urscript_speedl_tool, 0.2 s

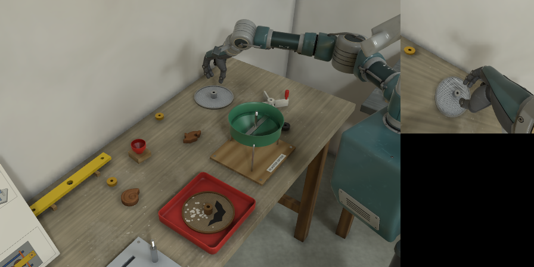R 39 836 1281, 0 100 0, -70 0 72, 35, tips 15 22 125, 24 72 125, 7 72 125, -10 40 66, -22 39 59. Base. Camera 935, -1 65 76, 100 2 0

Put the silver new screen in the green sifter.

speedl(in_tool([-0.044, 0.040, 0.127, 0.00, 0.00, 0.03]), a=5)
rq_move(163)
set_thumb([0.000, 0.000, 0.000])
set_index([0.000, 0.000, 0.000])
set_middle([0.000, 0.000, 0.000])
set_ring([0.000, 0.000, 0.000])
set_little([0.000, 0.000, 0.000])
set_base([0.000, 0.000, 0.00])
